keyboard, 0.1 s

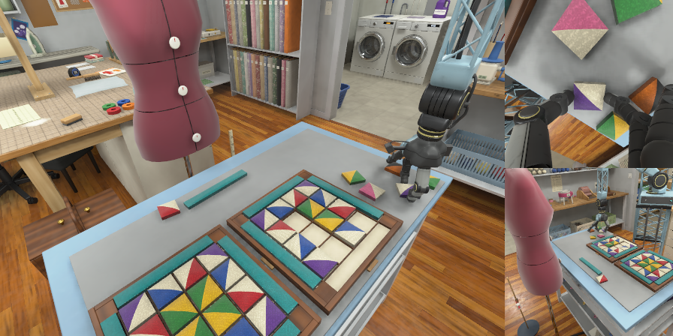R 454 531 606, 0 100 0, 19 0 98, 52, tips 0 -39 177, 30 124 158, 0 37 179, -30 124 157. Base. Camera 563, -3 58 81, 100 5 0

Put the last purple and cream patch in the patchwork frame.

> r6 x15 index 0 -1 1 ring 0 -2 1
